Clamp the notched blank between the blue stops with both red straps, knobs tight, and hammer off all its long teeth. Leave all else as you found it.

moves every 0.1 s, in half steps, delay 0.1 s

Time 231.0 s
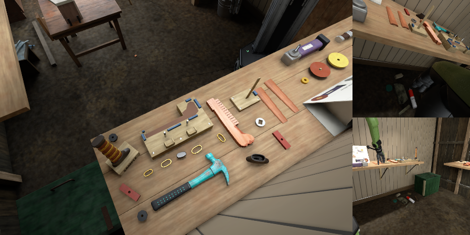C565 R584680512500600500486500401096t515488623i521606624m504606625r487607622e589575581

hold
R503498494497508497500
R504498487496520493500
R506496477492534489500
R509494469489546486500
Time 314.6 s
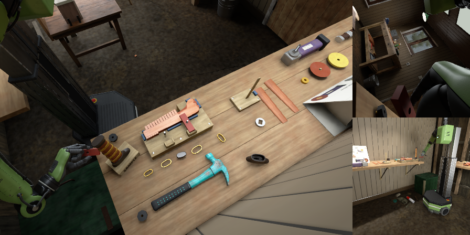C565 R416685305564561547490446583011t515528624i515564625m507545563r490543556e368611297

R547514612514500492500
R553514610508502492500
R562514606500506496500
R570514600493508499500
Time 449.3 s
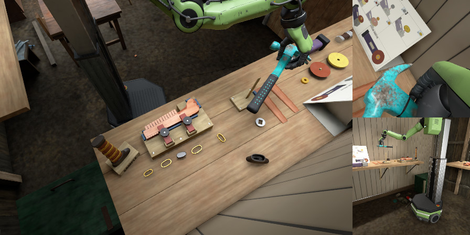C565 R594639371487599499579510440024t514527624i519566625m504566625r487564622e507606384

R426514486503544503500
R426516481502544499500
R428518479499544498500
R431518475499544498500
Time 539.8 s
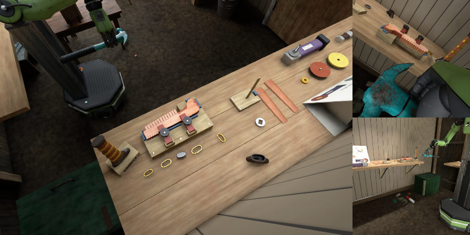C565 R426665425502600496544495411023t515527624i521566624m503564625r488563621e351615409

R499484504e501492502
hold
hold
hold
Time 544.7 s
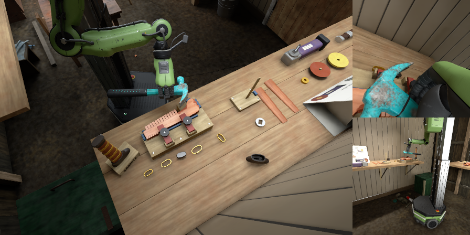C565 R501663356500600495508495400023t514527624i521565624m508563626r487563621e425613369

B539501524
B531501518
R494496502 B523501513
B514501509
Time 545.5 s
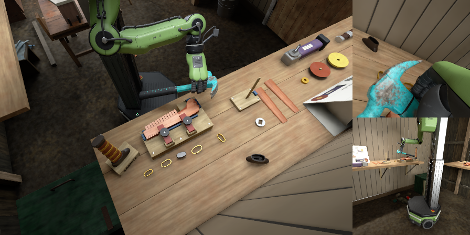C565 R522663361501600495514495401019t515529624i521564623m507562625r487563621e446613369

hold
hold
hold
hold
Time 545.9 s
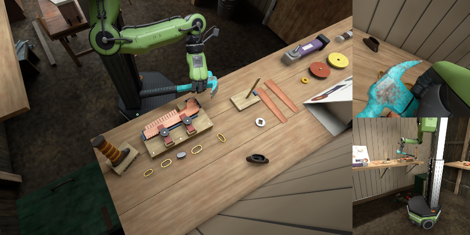C565 R523663361501600495514495401019t515529624i521564623m507562625r487563621e446613369

hold
R505502504503512498500 B500500500
R512510504507524493500
R520518508510536491500
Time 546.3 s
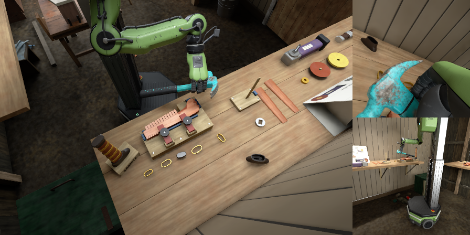C565 R523664361503600497506497400019t515529624i521564623m507562625r487563621e448615371

R523522513512542489500
R526524521513544491500
R526524528513546491500m498481491
R531522535514546493500
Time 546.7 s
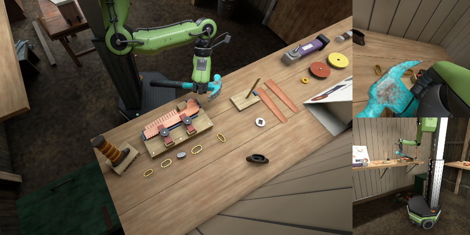C565 R528669364509600503479505402019t515529624i521564623m507562625r487563621e454620378

R532520541514546493500
R537520548514546495500t503539482i499483494m501479490r501494498
R537524552513544498500t501520490i500486495m501485493r500497500
R539534546514538503500t504521489i500486496m500491497
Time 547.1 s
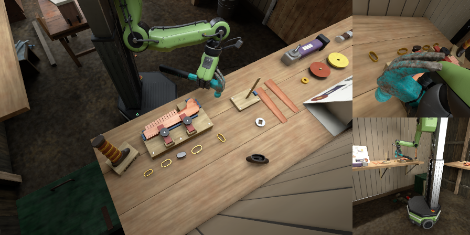C565 R537675374516598509445517418000t516550617i521557622m505550621r488558620e469627391

R533544535512530507500t504522487i499486495m500490496r500498500
R524550518509520510500t504524485i498485494m501490496r500497500
R513548505507512510500t504524485i499482492m502491496
R504546499507508510500i500481492m502492497r501498500
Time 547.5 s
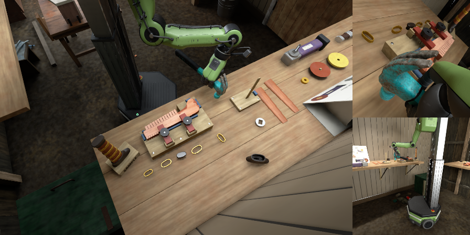C565 R542686379511598514431518430000t516551618i521558623m504546621r488555620e481627398

R499546498505506511500t504525485r501497499
R497540499504504509500t504525484
R496532501503504508500t504526483
R496516501
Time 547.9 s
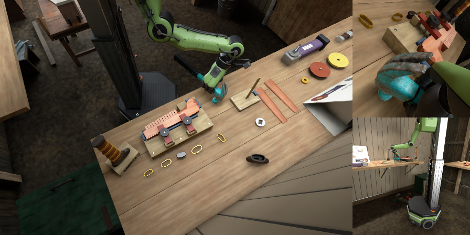C565 R542696379505598518427516433000t517552618i523557623m505547622r488553619e487625401

R496506501501500502500i497481492m500491496r500499500
Rr500498500
Ri494481491m501491495
Rt504523485i493488494m502490495r500495498
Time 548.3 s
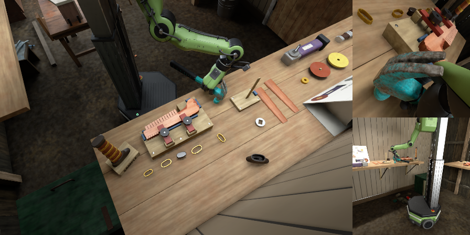C565 R541697379505598518427516433000t516556615i526549621m503544622r488554620e488625401

Rt505521487i494490496r501494497
R497492499i495489495m501493496
Rt506520487i496487494m501493496r500497499
R498492497498502501500i496485493m501492496r500499500
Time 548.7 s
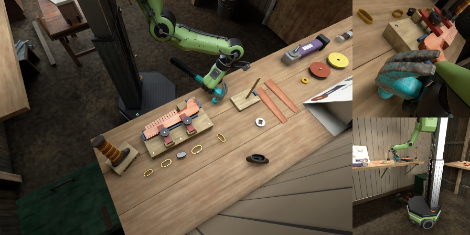C565 R541697379504598518427516433000t516557615i524552622m505544622r489550618e488625401

R499494498i494485493
Rr500497499
Rt508519487r500501501
R500492500498500497500m501493496r500501501
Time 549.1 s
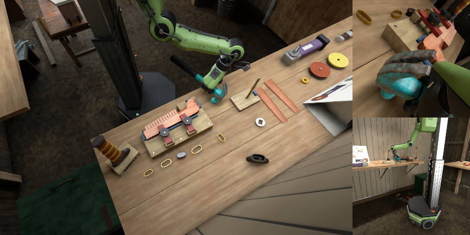C565 R541696379504598518426515434000t514558615i521551622m504542621r488549618e488625401

R504490502494504492500
R507486503493508486500r500499500
R508482504492510481500i498484492
R509482506490510478500m501493496
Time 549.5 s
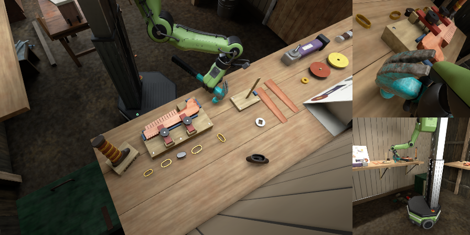C565 R543695379512598514425518436000t515558615i522552622m505542621r488550619e486626401

R510484508492510477500
R514488510494512477500t508519487r500499500
R517494510496514476500
R518498509495514475500
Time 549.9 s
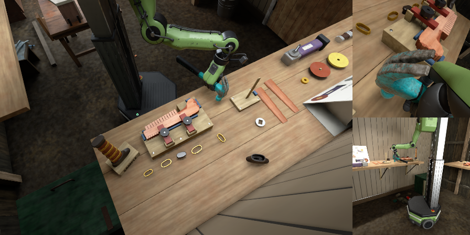C565 R547693381532595507424529442000t514558615i522552622m504542621r488549619e479628401

R519498511497514473500r500498499
R518498512498516475500t509519487
R516496513500516476500
R516494513500516476500
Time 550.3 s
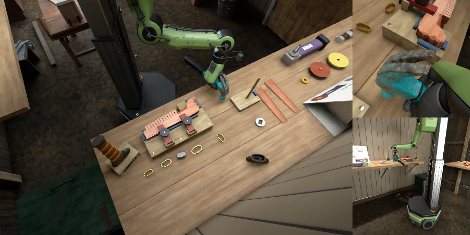C565 R552693383549587501425543450000t514558615i522552622m504542621r488548619e475630402

R516492513502516474500m501493496
R514494514503516476500
R513502513503514479500
R508512512504512485500
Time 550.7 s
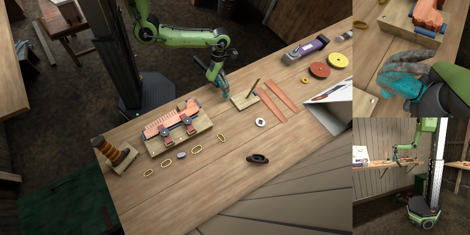C565 R556693385564577496429557459000t514558615i522552622m505542621r488548619e472631404

R504520509504510492500t510519487
R502520506503508498500
hold
Rm501492495r500498499
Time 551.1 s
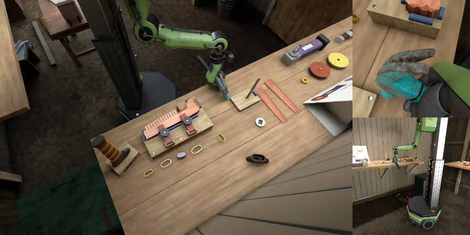C565 R557697386567574494429561465000t515558615i522552622m505542621r488548619e472631405

hold
hold
R498502501t506512493i498490496m501495498r500499500
R498504501t501502499i500498500m500499500r500500501
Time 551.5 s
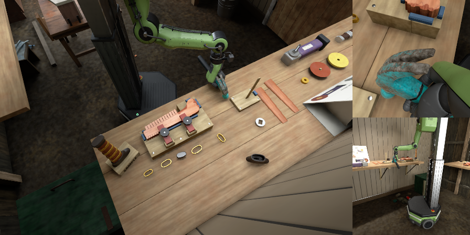C565 R557697386567574494429561465000t514558615i522552622m504541621r488548619e472631405

R498504501501502504500t500499500i500501500m500501500r500502500
R497504499500502507500t501500500i500499499r500501500
R493502500500500507500t500498500i500500499m500502500r500502500
R490500499500500507500t500498501m500501501r500501500
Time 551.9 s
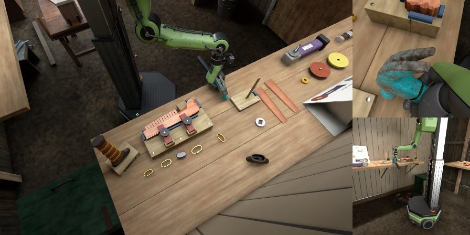C565 R556699386564576494427559465000t514559615i523554622m504543620r488550619e474631405

R487498499498500508500t500486504i500509501m499513502r500506500
R486496497499500510500t499480507i499510503m499515503r500508501
R482496498499500513500t500462509i500521504m499525504r500514501
R482496498499500513500t499469510i499518504m500520506r500513501
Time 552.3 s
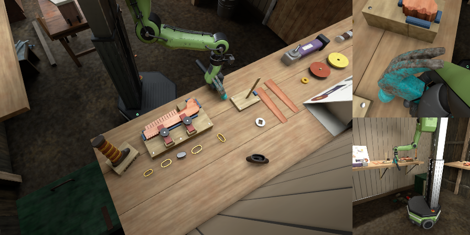C565 R553699385559580494423554465003t515543620i523566625m503557623r488561621e474631405

R482496498500500514500t499479504i498516501m501517503r501515500
R480498499501500516500t500494501i499503500m500506501r500512500
R482496498501500516500t500494500i500501499m500505500r501509499
R480498499500500517500t501495501i500499499m500503500r500507499
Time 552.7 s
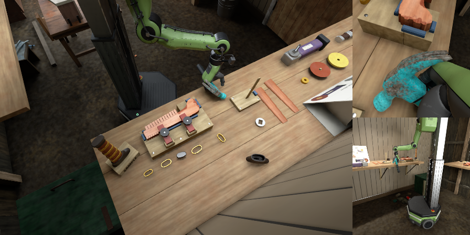C565 R549699384551586493418546465037t514523623i521578626m504572625r488580621e475631405

R482498498501500516500t501495501i499501499m500504500
R482500498500500514500t501495501i499503499m500505500r499499501
R483500497500500514500i499503499r499495501
R489498498501500512500i500502500m500502500
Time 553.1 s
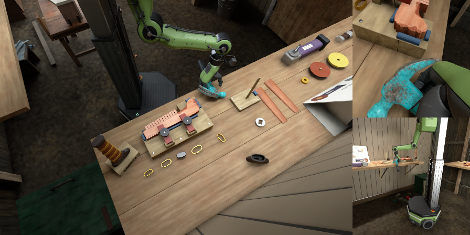C565 R545699383542591493414537465049t515517625i520583625m504579626r487581621e477630404

R494496499500500507500
R494498499501500504500t500499500m500498500
Ri500498500m501497499
Ri500497500
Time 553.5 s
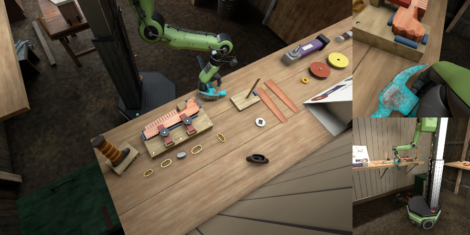C565 R543699383538592494413534465051t515516625i521584625m504580626r487579621e477630404

Ri500496500
Ri500497501
Ri500496501m500498500
Ri500497500m500497500
